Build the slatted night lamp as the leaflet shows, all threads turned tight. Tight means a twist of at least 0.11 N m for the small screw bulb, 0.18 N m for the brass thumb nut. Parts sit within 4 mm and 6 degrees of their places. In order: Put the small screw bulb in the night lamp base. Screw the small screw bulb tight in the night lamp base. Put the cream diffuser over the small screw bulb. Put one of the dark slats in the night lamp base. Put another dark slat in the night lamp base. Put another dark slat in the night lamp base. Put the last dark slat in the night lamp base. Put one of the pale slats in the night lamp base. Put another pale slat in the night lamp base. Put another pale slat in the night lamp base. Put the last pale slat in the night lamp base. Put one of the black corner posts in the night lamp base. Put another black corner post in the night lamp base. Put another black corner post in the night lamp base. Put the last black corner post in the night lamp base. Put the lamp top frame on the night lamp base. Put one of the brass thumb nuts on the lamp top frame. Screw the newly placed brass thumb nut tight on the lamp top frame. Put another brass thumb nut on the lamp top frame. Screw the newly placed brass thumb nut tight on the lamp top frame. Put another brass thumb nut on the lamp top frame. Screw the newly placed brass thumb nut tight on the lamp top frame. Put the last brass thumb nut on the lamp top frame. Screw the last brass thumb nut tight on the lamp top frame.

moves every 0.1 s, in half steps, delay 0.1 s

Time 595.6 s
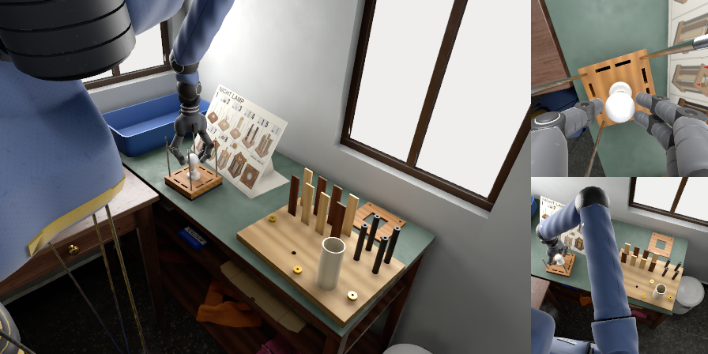C534 R445687547499600499588501548046t500465677i515533678m485533678e489512496

hold
hold
R500496500t500506500i500495500m500495500e514510496
R503496500e520520496
R500498500500502500500t500506500i500495500m500495500e520522496
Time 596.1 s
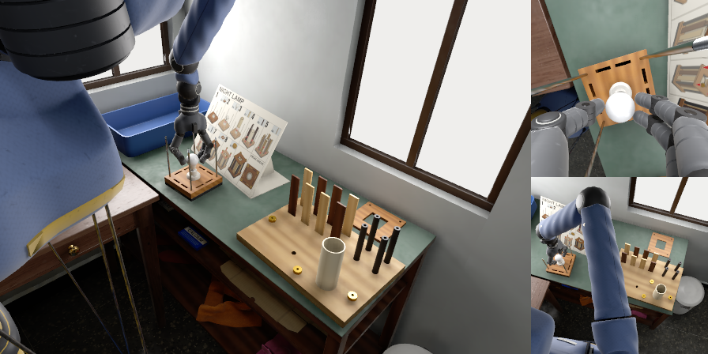C534 R445686547499600499588502548039t500468677i515530678m485530678e491513496

Rt500500499i500495500m500495500e517520496
R498498499501502498500i500501500m500495500
R498498499501508498500t500507498i500498499m500498499e497498500
R498498499500532500500t500512497i500495498m500496498e507508498
R497496500498560499500t500514497i500493498m500495498
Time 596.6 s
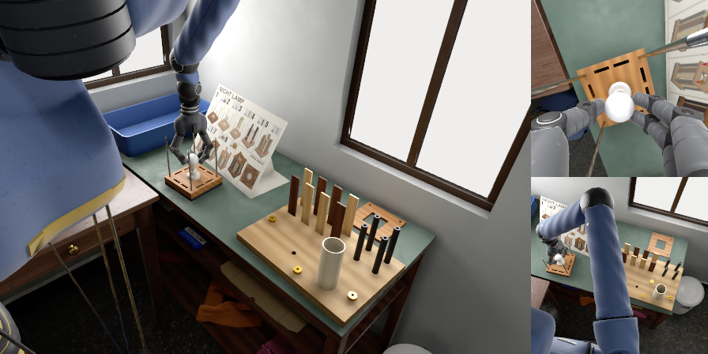C534 R445686547499600500591501542037t500468677i515529678m485527678e493515495

R500496500498586499500i500492498m500493498
R500498500498602499500t500513496i500491498m500493498
R502498501498608499500m500492498
R500498500498610499500
R500498500498606499500m500493498e537556482
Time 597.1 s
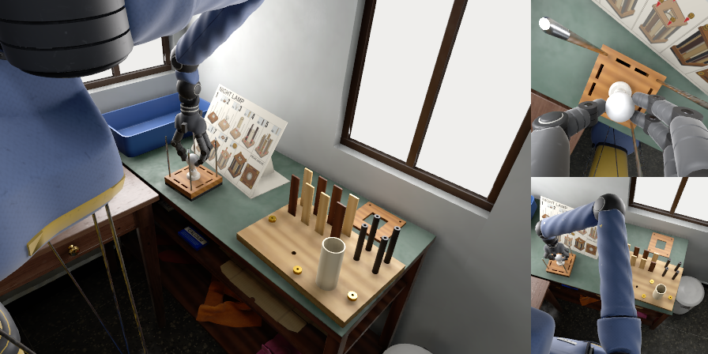C534 R445686547499600499590501457035t500470677i515528678m485527678e503525491

R500498500498604499500
R500498500498604499500
R501498498498604499500e521548484
R501498498498604499500
R501498498498602499500
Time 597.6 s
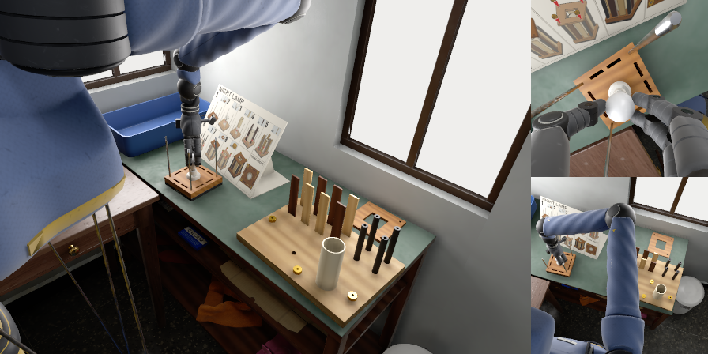C534 R445687547498600500504500400035t500470676i515528678m485527678e514542485

R500496497498604499500
R500498497497604497500
R500498497497602497500
R498496499498602499500e507548485
R498496499498600499500
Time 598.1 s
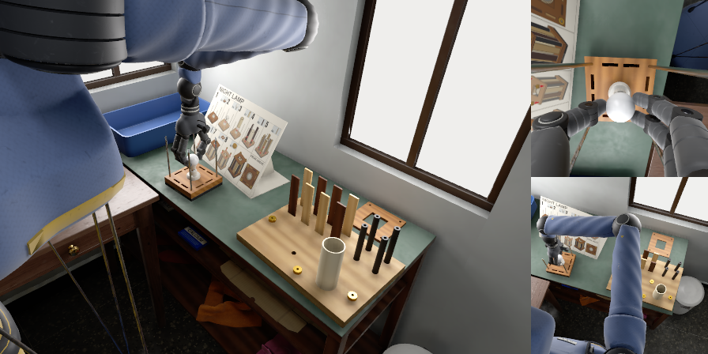C534 R445687547499600500419499441035t500471676i515529678m485528678e518556480

R497498497498600499500
R497498497498600499500e505538485
R498496499498598499500
R497498500498596499500
R497498500498600499500
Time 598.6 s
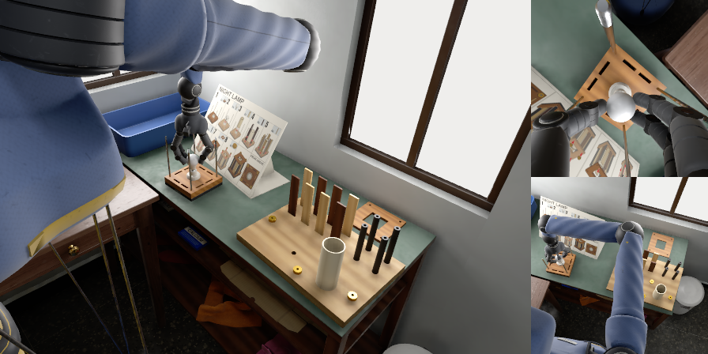C534 R446687547499600499405499530035t500471676i515529678m485528678e519567476

R497498500498602499500
R497498500498600499500e496532489
R497498500498598499500
R497496503498598499500
R497496503498600499500
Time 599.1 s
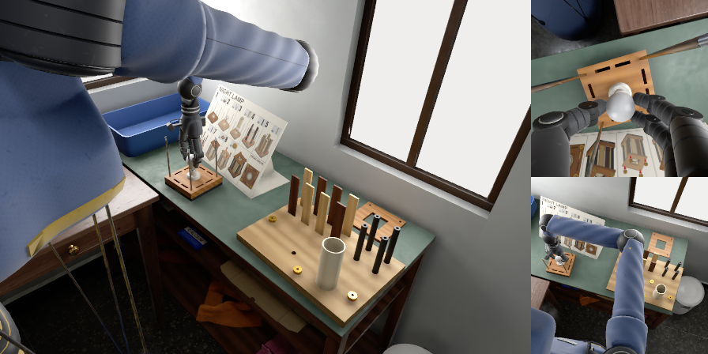C534 R445687547499600499460500592035t500470676i515529678m485527678e519575473

R499498502498592499500e497510497
R499498502498582499500e501472511
R499496502501560498500e503456518
R499496502501528498500
R499496502500508500500
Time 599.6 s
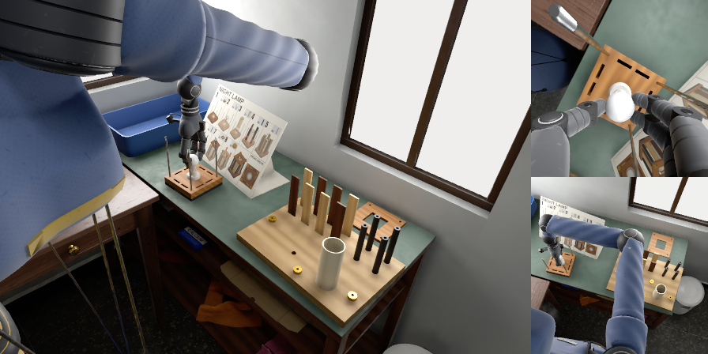C534 R445687547499600500531501595035t500470676i515528678m485527677e519574473

hold
hold
R498498499500500500500
hold
hold
hold
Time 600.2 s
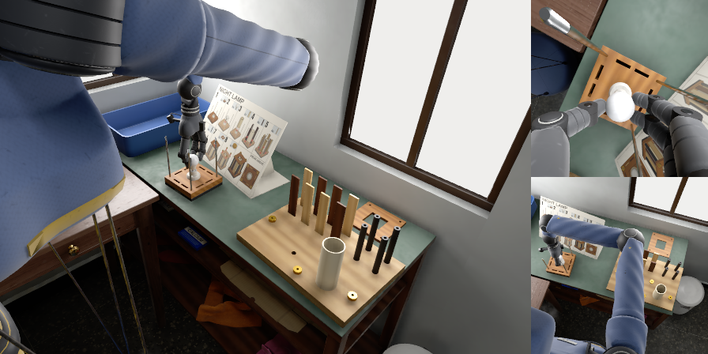C534 R445687547499600499533501594035t500470676i515528678m485527677e519574473

R498498499500500500500
hold
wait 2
R499496502500496500500t500510498i500493498m500495499e496490507
R499496502500488500500t500503499i500498499m500498499e497476513
R499496502501464498500t500499500i500501500m500501500
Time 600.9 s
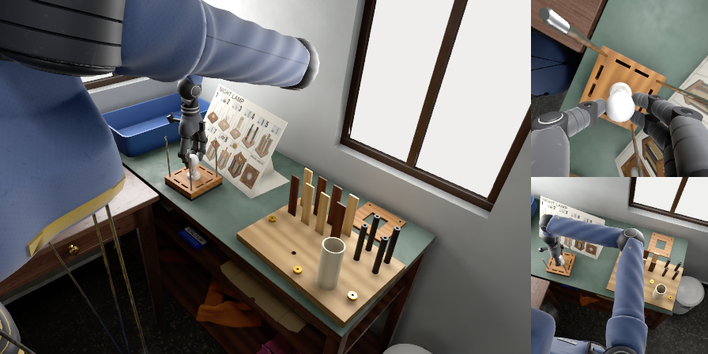C534 R445687547499600499533501594035t500469677i515528678m485527677e519573473

R499496502501438498500t500498500i500502500m500502500
R497498500500416500500t500498500i500504500m500504500
R497498500502404501500t500498500m500504500e497462516
R497498500502402501500
R497496500502402501500i500502500m500502500
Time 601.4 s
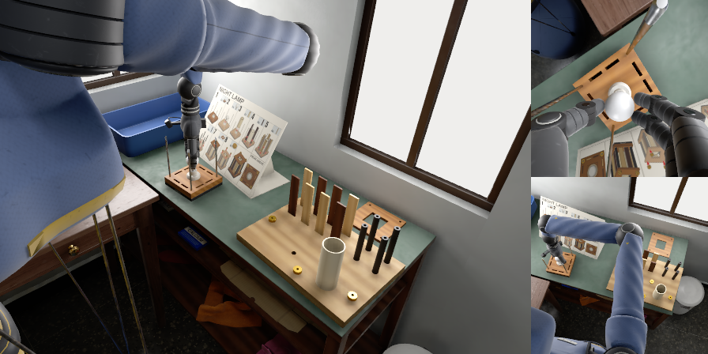C534 R445687547499600499473500596042t500466677i515531678m485530677e519565477

R496498499502400501500m500502500e490462518
R498496499503400500500
R497496497503400500500m500501501
R497498497500398500500e487452518
R497498500500398500500
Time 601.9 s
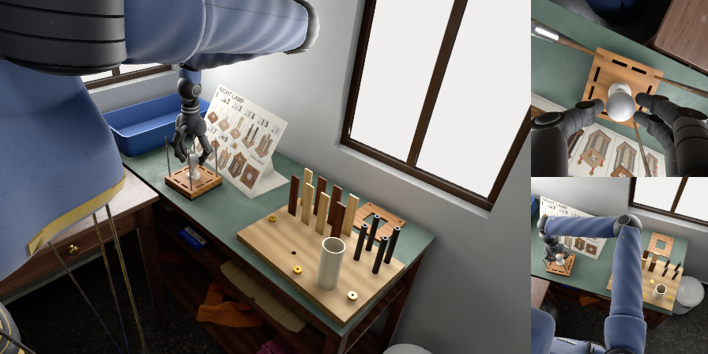C534 R445687547499600500406499534045t500465677i515533678m485533678e518554481

R497496500502396501500
R497498497502396501500e483454517
R498498499502398501500
R497496500502398501500e471450522
R497496500503396500500
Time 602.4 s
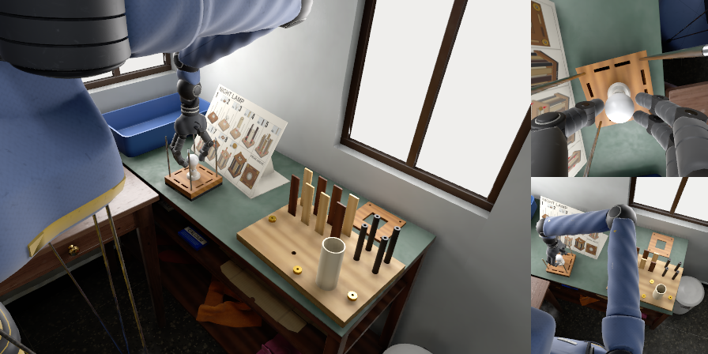C534 R446687547499600499419499441045t500465677i515533678m485533678e513540486

R497498500503396500500
R497498497500412500500e480480512
R498496499500432500500e495500503
R498498499502464501500
hold
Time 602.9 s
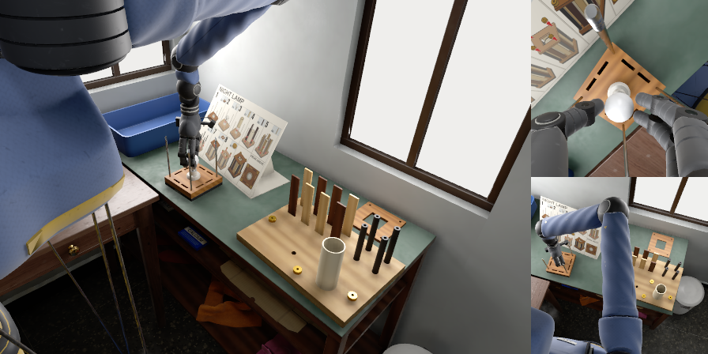C534 R445687547499600499492499400045t500465677i515533678m485533678e507531490

hold
hold
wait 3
R497498500
hold
hold
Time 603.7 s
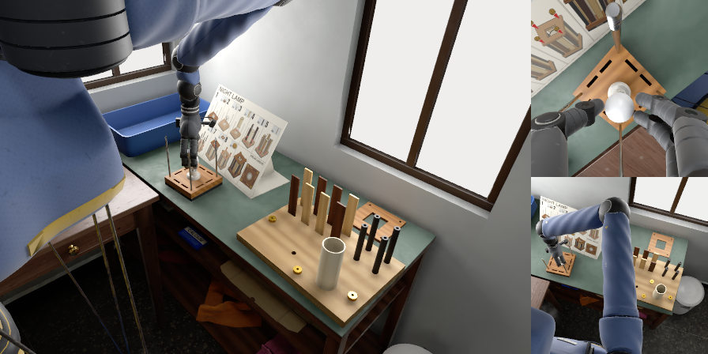C534 R445687547499600500497500400045t500465677i515533678m485533678e507531489

R496498499t500502500i500499500m500498500
Rt500506500i500495500m500494500
R496498499500502500500
Rt500501500i500495500m500494500
R498498499498504499500i500495500m500494500
R498498499498508499500t500504499i500499500m500498499
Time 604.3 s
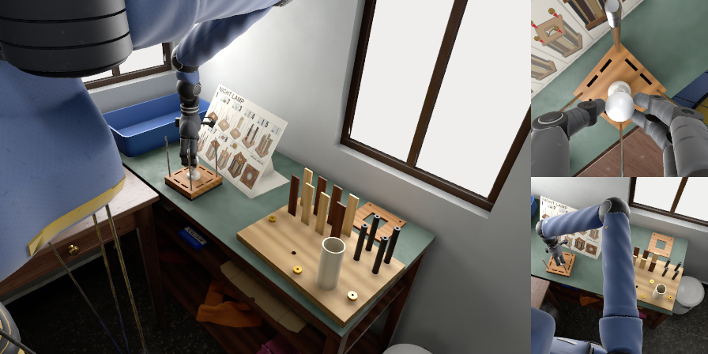C534 R445687547499600499495499400038t500467677i515529678m485527679e507531489

R497498500500526500500t500510497i500497499m500496498
R497500500500550500500t500514496i500494498m500493497
R498500499498572499500t500514496i500491497m500491497
R498498499498586499500
R497498497498592499500e517548486
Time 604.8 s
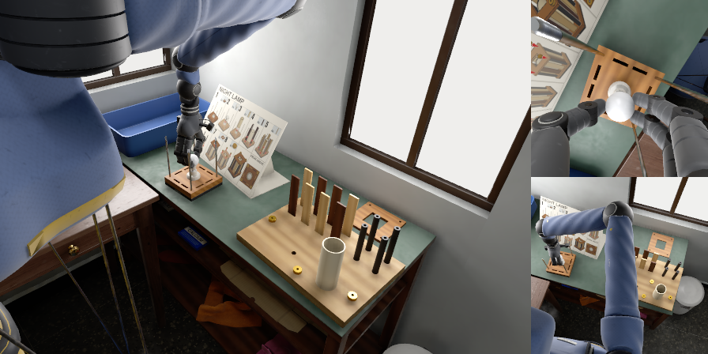C534 R445687547499600499454499411035t500469677i515528678m485526678e510537487

R497498497498592499500m500492498
R497498497498592499500
R497498497498588499500e513542485
R496498499498578499500
R496498499498564499500
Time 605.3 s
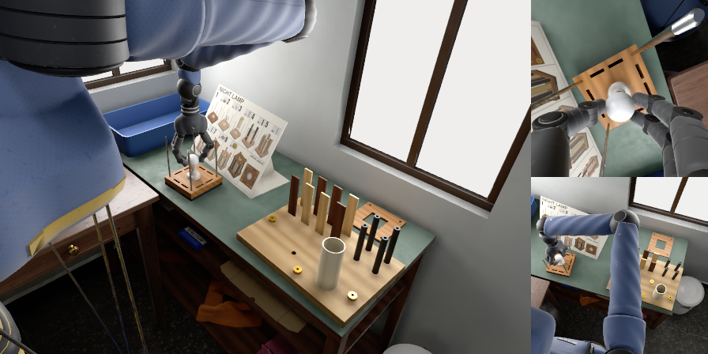C534 R445687547499600499402499483035t500469677i515528678m485526678e516551482

R496498499500556500500
R494498498500550500500
R496498499498548499500
R496498499498550499500e498520496
R494498498500550500500
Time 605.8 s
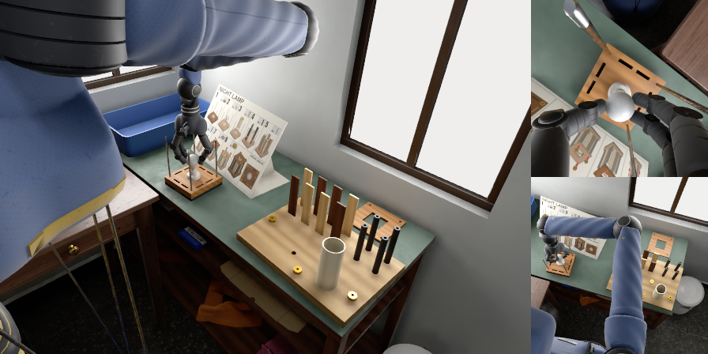C534 R445687547499600499404499528035t500470677i515528678m485526678e518557480

R494498500500548500500
R494498500499548502500
R494498500497548500500
R494498500498548499500
R494498500500548500500e498516496
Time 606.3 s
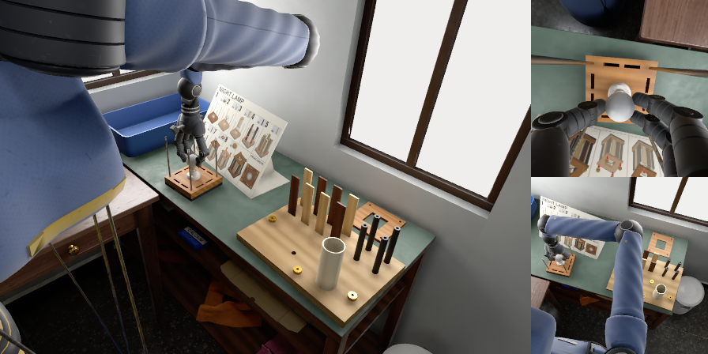C534 R445687547499600499427500568035t500469677i515528678m485526678e518563478

R494498500500550500500e498506499
R494498500500548500500e493492508
R494498500500548500500e496494505
R494498500500546500500
R494498500500536500500
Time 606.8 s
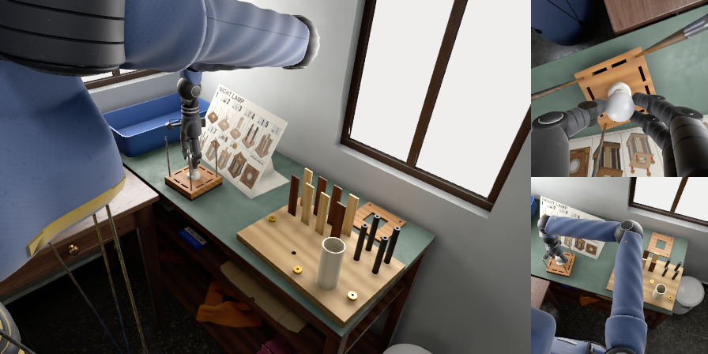C534 R445687547499600499465500594035t500469677i515528678m485526678e519563477

R497498500500496500500
hold
R497498500
hold
hold
Rt500511497i500493498m500494498
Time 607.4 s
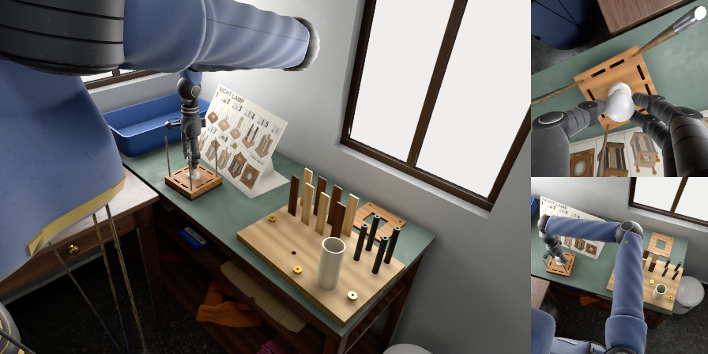C534 R445687547499600499467500594035t500469677i515528677m485526678e519564477

Rt500505499i500497499m500497499
Rt500499500i500501500m500501500
Rt500498500i500502500m500502500
Rt500497500i500503500m500503500
Rt500496500i500504500m500504500
Rt500490499i500510500m500512500
Rt500485499i500516500m500518500
Rt500488500
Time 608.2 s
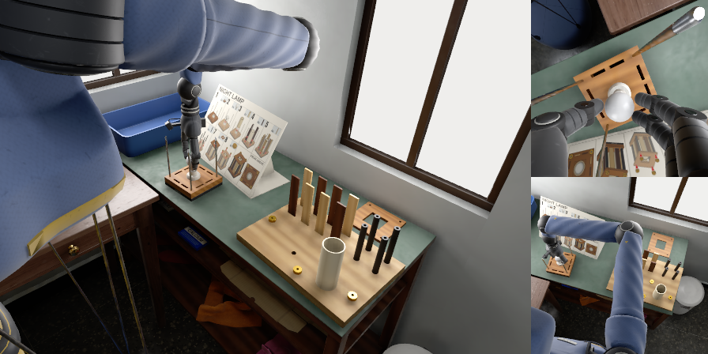C534 R445687547499600499467500594053t500460676i515536678m485536678e519564477

hold
hold
hold
R497496500m500502500
R497476500
R497448500m500503500e505458510
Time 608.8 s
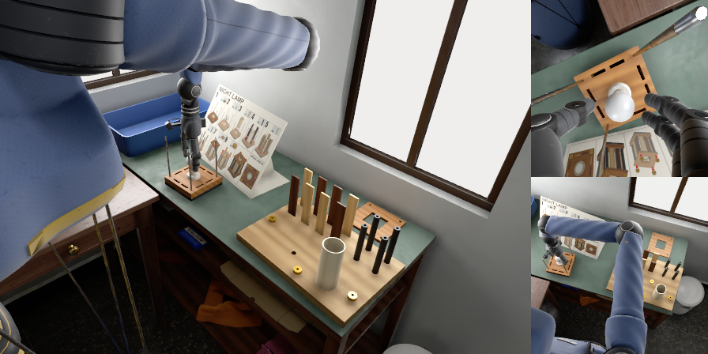C534 R445687547499600499467500594073t500451677i515547678m485546678e519564477

R497420500e510416516
R497404500e512412513
R500392494
R510386482m500499500
R529390467e544414480
